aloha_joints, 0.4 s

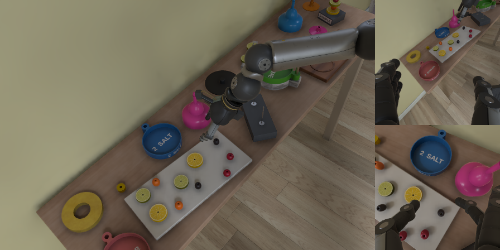R joints 69 39 -77 92 -60 -28 -166, 663 -146 969, 46 19 -87, 42 -91 3, 64, tips 0 -42 145, 23 97 134, 0 40 146, -23 97 134. L joints -46 49 59 137 -60 11 133, 409 344 1122, 66 -54 -52, -74 -59 -32, 126, tips 0 76 145, 23 -74 147, 0 -74 147, -23 -74 147. Torso joints 829. Base. Camera 240 362 1816, 44 -44 -78, -78 -62 -9
[-0.805, 0.857, 1.031, 2.384, -1.046, 0.191, 2.317, 1.00, 0.000, 0.076, 0.145, 0.023, -0.074, 0.147, 0.000, -0.074, 0.147, -0.023, -0.074, 0.147, 1.207, 0.681, -1.347, 1.600, -1.049, -0.487, -2.899, 0.50, 0.000, -0.042, 0.145, 0.023, 0.097, 0.134, 0.000, 0.040, 0.146, -0.023, 0.097, 0.134, 0.829, 0.000, 0.000, 0.000]

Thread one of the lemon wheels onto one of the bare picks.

[-0.805, 0.857, 1.032, 2.386, -1.046, 0.191, 2.318, 1.00, 0.000, 0.076, 0.145, 0.023, -0.074, 0.147, 0.000, -0.074, 0.147, -0.023, -0.074, 0.147, 1.243, 0.559, -1.491, 1.520, -0.933, -0.430, -2.988, 0.51, 0.000, -0.042, 0.145, 0.023, 0.103, 0.129, 0.000, 0.040, 0.147, -0.023, 0.100, 0.132, 0.829, 0.000, 0.000, 0.000]
